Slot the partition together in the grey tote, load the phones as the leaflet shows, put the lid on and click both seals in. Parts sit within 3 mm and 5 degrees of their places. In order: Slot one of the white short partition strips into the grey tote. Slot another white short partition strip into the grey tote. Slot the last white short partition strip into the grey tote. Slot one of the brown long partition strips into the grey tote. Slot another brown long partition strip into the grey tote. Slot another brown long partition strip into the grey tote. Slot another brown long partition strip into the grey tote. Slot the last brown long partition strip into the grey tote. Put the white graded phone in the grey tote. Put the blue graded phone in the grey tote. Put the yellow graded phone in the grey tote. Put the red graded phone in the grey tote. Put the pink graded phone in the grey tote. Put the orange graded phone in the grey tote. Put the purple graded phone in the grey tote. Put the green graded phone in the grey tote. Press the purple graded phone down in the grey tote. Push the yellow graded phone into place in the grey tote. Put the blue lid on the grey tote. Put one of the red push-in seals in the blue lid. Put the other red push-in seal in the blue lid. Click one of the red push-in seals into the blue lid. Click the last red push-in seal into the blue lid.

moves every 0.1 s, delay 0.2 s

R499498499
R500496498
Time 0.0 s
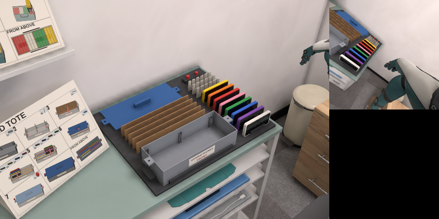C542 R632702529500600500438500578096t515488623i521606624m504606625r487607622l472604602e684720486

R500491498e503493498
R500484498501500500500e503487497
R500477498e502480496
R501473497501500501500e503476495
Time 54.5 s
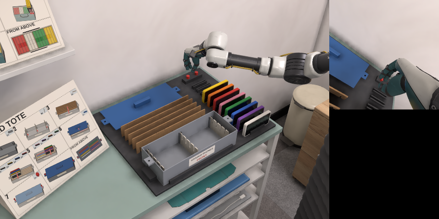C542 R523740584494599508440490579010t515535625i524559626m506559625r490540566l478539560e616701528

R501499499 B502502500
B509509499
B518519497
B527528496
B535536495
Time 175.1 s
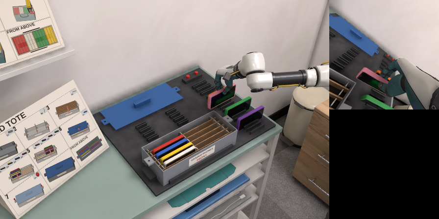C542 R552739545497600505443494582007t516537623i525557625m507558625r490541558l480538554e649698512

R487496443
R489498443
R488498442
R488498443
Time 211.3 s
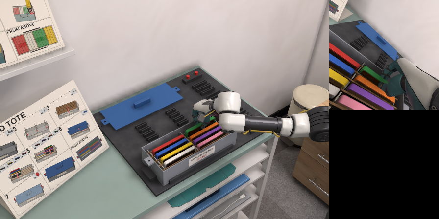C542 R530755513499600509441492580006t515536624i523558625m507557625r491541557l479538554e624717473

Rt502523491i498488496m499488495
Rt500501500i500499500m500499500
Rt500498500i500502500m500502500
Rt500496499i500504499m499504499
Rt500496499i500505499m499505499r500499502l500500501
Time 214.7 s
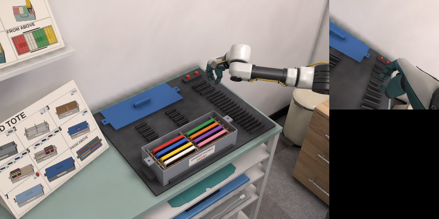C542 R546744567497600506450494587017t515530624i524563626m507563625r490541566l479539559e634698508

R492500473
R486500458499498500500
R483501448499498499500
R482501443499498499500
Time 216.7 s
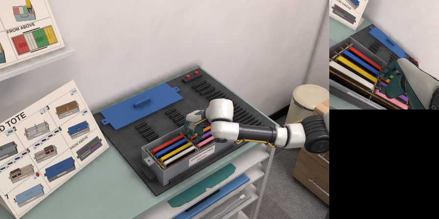C542 R522751493500600500442500582017t515530624i524563626m507563625r490541566l479539559e615715460

Rt505502500i501505500m500501500
Rt527513497i502521501m500512504r500499507l500500501
Rt546531485i503556491m500544504r499507532l500499513
Rt545547469i502563481m499572490r494547553l493522540
Rt522555458i501555472m498568479r494592533l482565537
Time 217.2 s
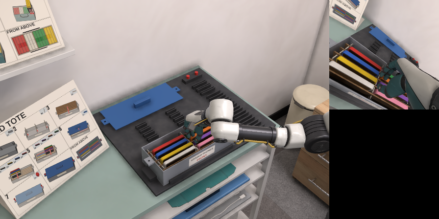C542 R522751492500600500442500582020t523533624i525569626m507566626r490540567l479539560e615715460

Rt497546463i500529478r494591502l481578514
Rt489526479m498516488l487561487
Rt491508495i498500500m499503497l496525485
Rt497493506i493478519m499480512r500495504l499506495
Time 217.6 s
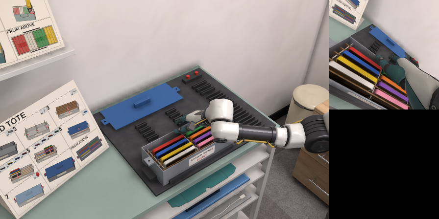C542 R522751493500600499442500582034t568593582i527639602m505643612r484622615l463595603e615715460

Rt494479512i490445530m499433515r502451517l502480512
Rt484465511i493419523m501405483r506411495l510442512
Rt471457501i497430508m502423456r507417461l517423482
Rt472464494m503464456r504453447l514443459
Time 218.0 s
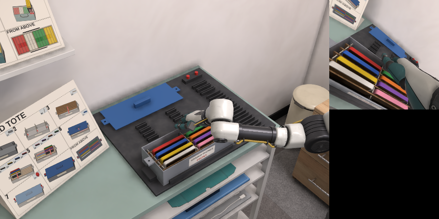C542 R522751493500600500442500582011t557594583i520620618m504620623r483624614l460616593e615715460

Rt480477496l510478462
Rt491491496i500495499m500498493l504497485
Rt496496498m500500495r500500497l501500495
R501500500i500498500r500500499l500500497
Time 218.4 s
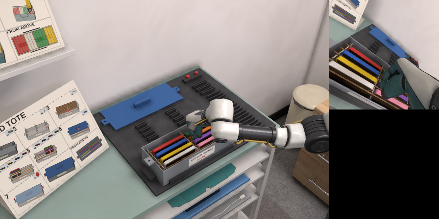C542 R522751493500600500442500582000t526549584i517552626m506544580r490540569l477539565e616715460

R501503500t498498499i500498499
R501505500t499499499
R501507499
R501506499501500500500
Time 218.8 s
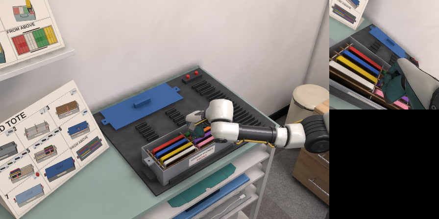C542 R522752493500600499442500582000t522545582i517548624m506544575r490540566l478539560e616715460

R501505499
R500502498i499503501
R500502498
R499502498
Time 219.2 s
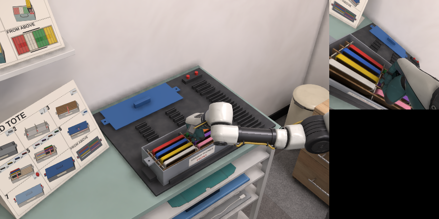C542 R522755493500600500442500582000t522544581i517547624m506544575r490540566l478539560e616715460

R499502498
Ri500503501
R500500498
R500500498
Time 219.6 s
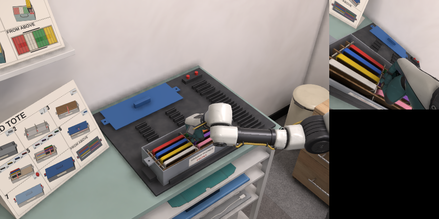C542 R521755493500600500442500582000t522544581i517548624m506544575r490540566l478539560e615715459

hold
Ri499502501
hold
Ri499501500
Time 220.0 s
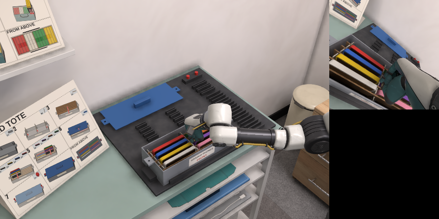C542 R521755492500600500442500582000t522544581i517549625m506544575r490540566l478539560e615715459

R501499499i500498499
R502496499i500497499
R502491499i500501500
R501483499i500500499
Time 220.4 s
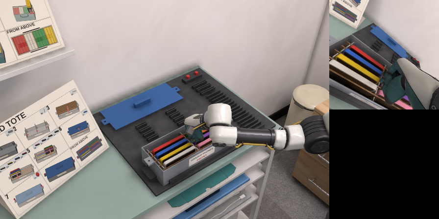C542 R521755492500600500442500582000t522544581i517547624m506544575r490540566l478539560e615715459

R501476499i500501500
R501474499
R501478499i500501501
R500486499
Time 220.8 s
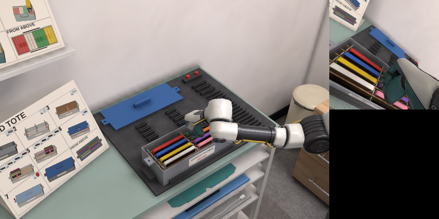C542 R521749492500600500442500582000t522544581i517548624m506544575r490540566l478539560e614714459

hold
hold
Ri500499500
hold
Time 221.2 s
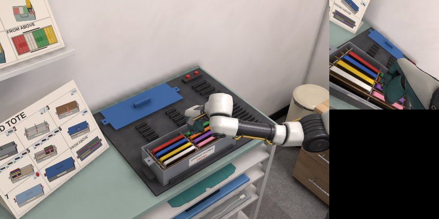C542 R521745492500600500442500582000t522544581i517548625m506544575r490540566l478539560e613713459

R503498506
R507498517500501500500
R513498532
R517497544501502501500
R520497553502502501500
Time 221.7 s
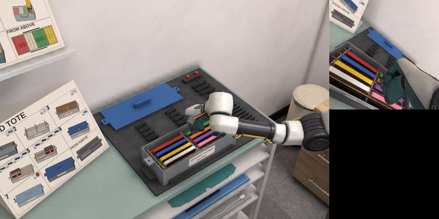C542 R522745495500600500443500582000t522544581i517548624m506544575r490540566l478539560e614713462

R520496555502502501500
R520496554501502501500
R520496554501502501500
R521496554502502501500
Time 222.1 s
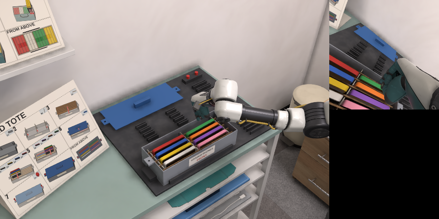C542 R528745514499600502445498583000t522544581i517548624m506544575r490540566l478539560e620713476

R521497554502502501500
R520497554
R520496555501502501500
R520496554502502501500
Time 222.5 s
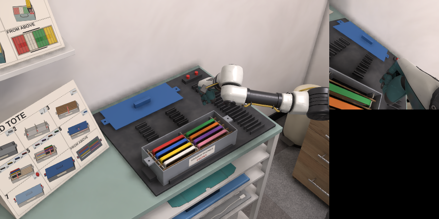C542 R536744535498600504447496585000t522544581i517548624m506544575r490540566l478539560e627709491

R520496553502502501500
R518497547502502501500
R514496536
R509498522
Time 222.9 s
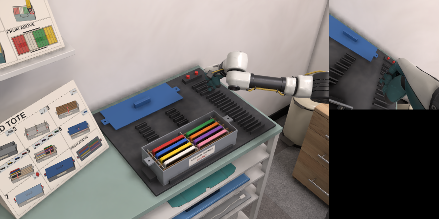C542 R543744556498600505449494586000t522544581i517548624m506544575r490540566l478539560e633702503

hold
R502498501
hold
R501498499
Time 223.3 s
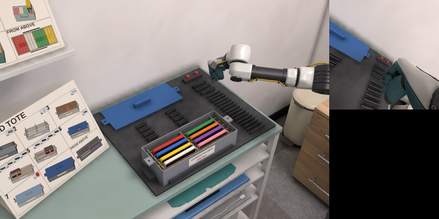C542 R546744567497600506450493586000t522544581i517548624m506544575r490540566l478539560e634698507

Ri500501500
Rt499500508i499509503m500500504
Rt497492528i498528504m499504521
Rt495468542i502544503m498525542l501500500
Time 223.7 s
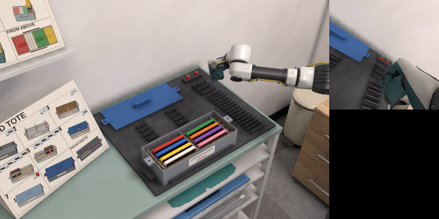C542 R546743567497600506450493586000t521544582i517548625m506544575r490540566l478539560e634698508

Rt495451533i504544499m500548543
Rt496453515i505535496m501557528
Ri505522495m502536508
Rt500488498m501519501
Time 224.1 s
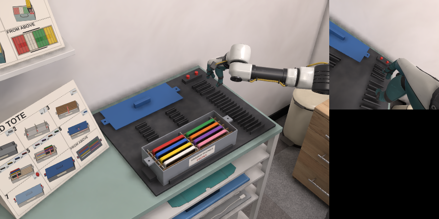C542 R546743567497600506450493586061t516507624i519589628m505577622r490540566l478539560e634698507

Rt500496499
Rm500504500
hold
hold
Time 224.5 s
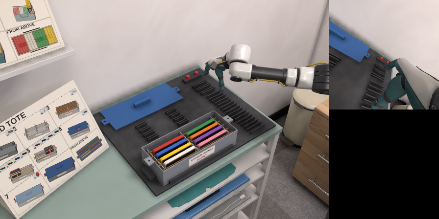C542 R546743567497600506450493586096t515488623i523602626m506606626r490540566l478539560e634698507

B504499501
B511497502
B520495504
B528493506
B535491507
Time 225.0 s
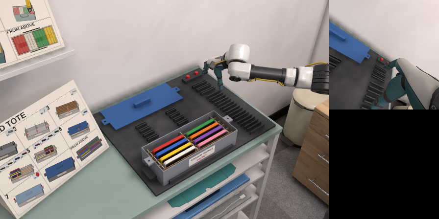C542 R544743567496600506450493586096t515488623i523602626m506606625r490540566l478539560e632698508

B540490508
B545489509
B548488510
B549488511
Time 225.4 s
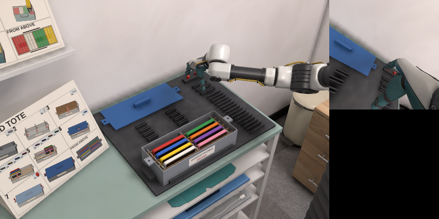C542 R524744567497600506448493585096t515488623i523602626m506606625r490540566l478539560e616698509

B550488511
B548488510
B545489509
B541490509
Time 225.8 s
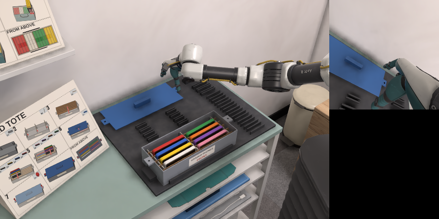C542 R498744566497600506445493583096t515488623i523602626m506606625r490540566l478539560e592698511

B536491508
B529493506
B521495504
B512497503
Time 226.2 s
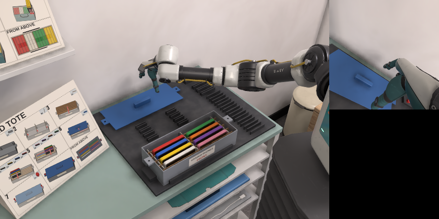C542 R477744565497600506443493582096t515488623i523602626m506606625r490540566l478539560e572698512

hold
hold
hold
hold
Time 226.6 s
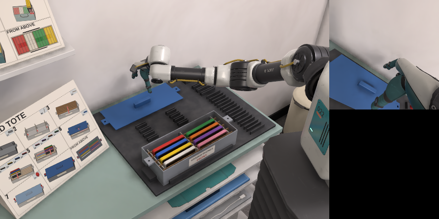C542 R472744564497600506443493582096t515488623i523602626m506606625r490540566l478539560e566698513

hold
hold
hold
hold
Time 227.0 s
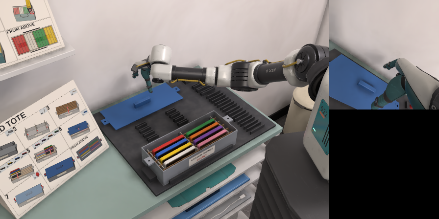C542 R472743564496600506443493582096t515488623i523602626m506606625r490540566l478539560e565698512

hold
R501500499t500508502i501494500m500492500
R500503499t500512502i501491500m500488500
R499506498t500514501m500488500
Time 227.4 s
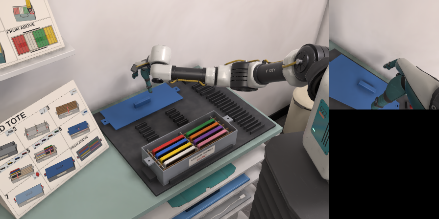C542 R472743564496600506443493582096t515488623i523601626m506606625r490540566l478539560e565698512

R499507497t500511500i500491499m500488500
R499509497t500509499i500490499m500488500
R500510498t500510500i500489500m500488500
R500512498t500511500i500488500m500488500
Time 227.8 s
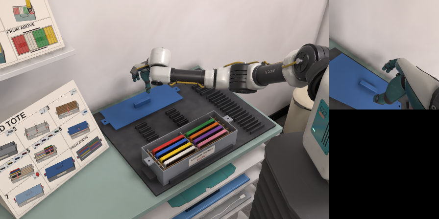C542 R472746564496600506443493582071t515504625i524589625m506590625r490540566l478539560e564699511

R500513498t500511500i500488500m500488500
R499513498t500510500i500488500m500488500
R499512498t500509500i500495500m500495500
R499512498t500509500i500495500m500495500
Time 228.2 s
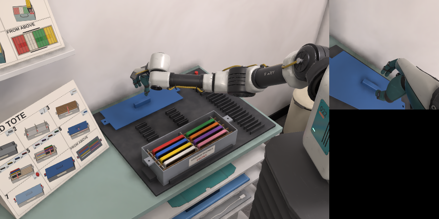C542 R471752563497600506443493582043t515516625i524574625m506575625r490540566l478539560e562701508

R500512498t500503499m500497499r500500499
R501510499t501517496i499488498m500488497r500500497l501501498
R501509499t500506498i500497499m500497499r500500499l501501500
R501507499t502519495i499492498m500492498r500500498l501501498
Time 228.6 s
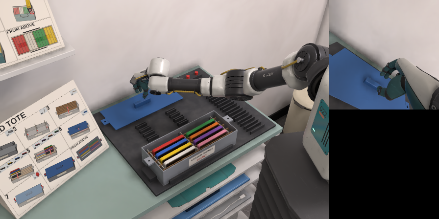C542 R471757563497600506443493582028t515525624i524567625m506568625r490540566l478539560e560702505

R501506499t499493502i500505501m500505502r500500502l500500501
R501504499m500504502
R501502499t499488503
R501500499
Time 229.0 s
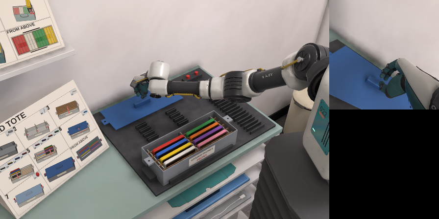C542 R471761563496600506443493582013t516535622i523563624m506563624r490540565l479539559e558702504

hold
hold
hold
R502505497500500501500
R502511497
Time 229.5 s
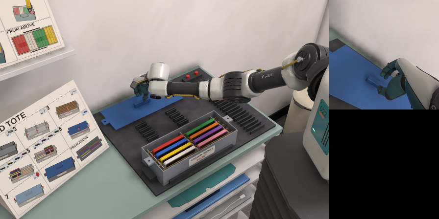C542 R470762563496600506443493582025t515527624i523566625m506567626r490540566l479539560e558703503

R503516497
R501513498
R501508499
hold
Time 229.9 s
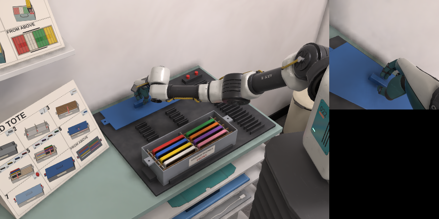C542 R471767563496600506443493582025t515527624i523566625m506567626r490540566l479539560e557703501

R502498499
hold
hold
hold
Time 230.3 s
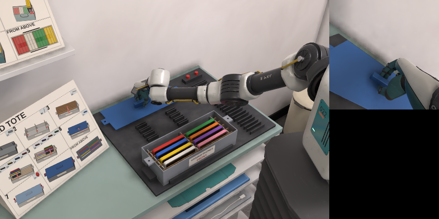C542 R471768563496600506443493582025t515527624i523566625m506567626r490540566l479539560e555703500

hold
Rt500505500i500496500m500495500
hold
Rt500505500i500496500m500494500
Rt500504500i500496500m500495499
Rt500504500i500496500m500499499
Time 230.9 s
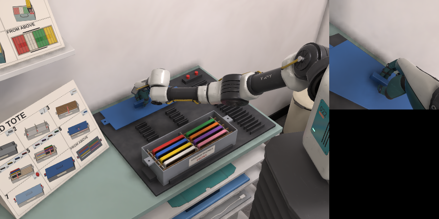C542 R471768563496600506443493582019t515530624i523564625m506563626r490540566l479539560e556703500

Rt500499500i501500500m500498499
Rt501515494i499493497m500491496r500500498l500500499
Rt504531486i498485494m499483492r500500497l500500497
Rt506541477i496480491m498478488l501500497
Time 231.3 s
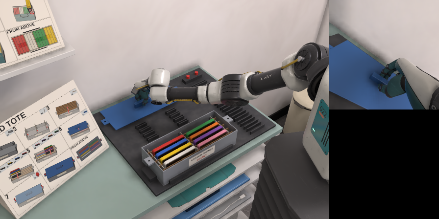C542 R471768563496600506443493582014t515532624i524562625m506562625r490540566l479539560e556703500

Rr500500497
Ri497480491m498478488r500500497l501501498
Rl501500498
Rt505538479r500500497l500500498
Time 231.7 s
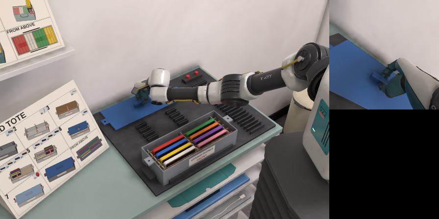C542 R471769563496600506443493582010t516535623i521560625m508560625r490540563l479539557e556703500

R501497499t505535481i497482492m499480489l500500498
R501495499t504533483i497483493m500481490r500501497l500500498
R502484498t504531485i498484494m499482492l500501498
R504472495t503530486i498485494m496483492r500501498l500501498
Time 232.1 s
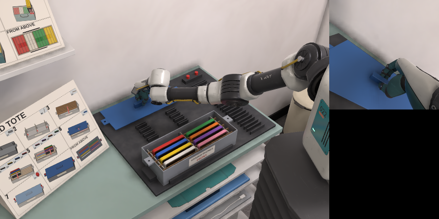C542 R471769563496600506443493582010t516535623i523560625m508560625r490540560l479540554e556703500

R510467487t502528487i498487495m496484492r500501498
R517468477t502525489i498488495m498485492l500501499
R523471468t501523491i499488496m499487494r499501499l500501499
R527471461r499501499
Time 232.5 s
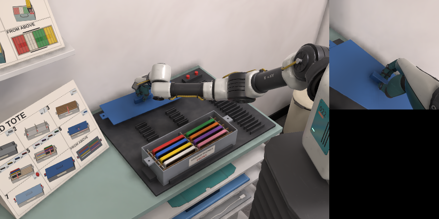C542 R473760560495600506443492582010t516535623i523560625m506559625r490541557l478541552e562704504

R531472456t501525490r499502499
R533473453
R535474450
R535476449
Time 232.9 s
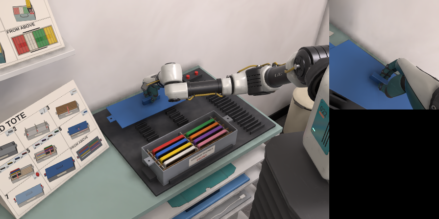C542 R483750546495600507443492582010t516534624i524560625m506559625r490543556l478542551e579704513

R535481449
R536487448
R536493448
R536498446
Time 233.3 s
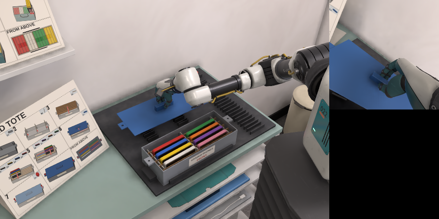C542 R498741524495600506443492582010t516534624i524560625m506559625r489543556l478542551e594698521

R536500446
R536501447
R532503451
R524508463
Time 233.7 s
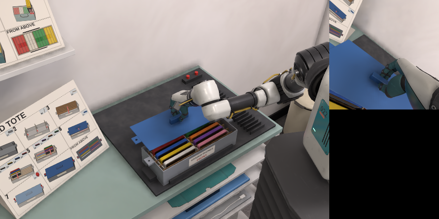C542 R512741505495600506443492582010t516534624i524560625m506559625r489543556l478542551e604714503

R514510476
R506507489
hold
hold
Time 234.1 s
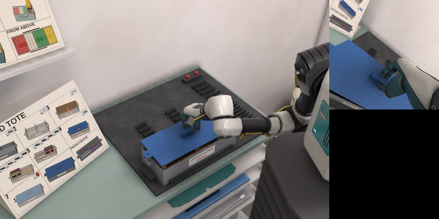C542 R519744494495600506443492582010t516534624i524560625m506559625r489543556l478542551e611723485

hold
hold
R500498498
Rt501525490l502497503
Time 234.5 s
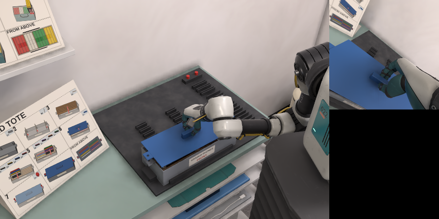C542 R519745495496600506443493582010t516534624i524560625m506559625r489543556l478542551e611724484

hold
Rl502497503
Ri498489496
hold
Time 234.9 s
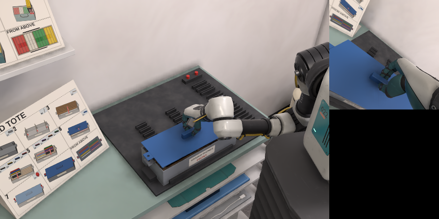C542 R519745494495600506443493582010t515534624i524560625m506559625r489543556l479539553e611724484

hold
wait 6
R498499498
hold
hold
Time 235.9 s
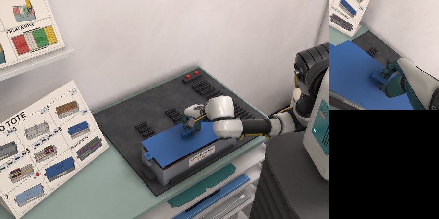C542 R519745494496600506443493582010t515534624i523560625m506559625r489543556l479538554e611724484

hold
R500502500499499499500
R500505502499498499500
R500506502499497499500
R500505501
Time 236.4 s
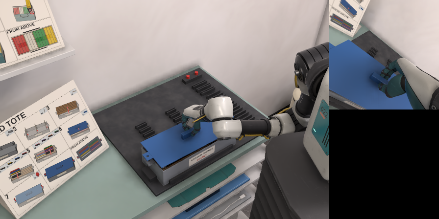C542 R519746494496600505442494581010t515534624i523560625m506559625r489543556l479538554e611723485

R500505499
R500505498
R500505498
R500505499
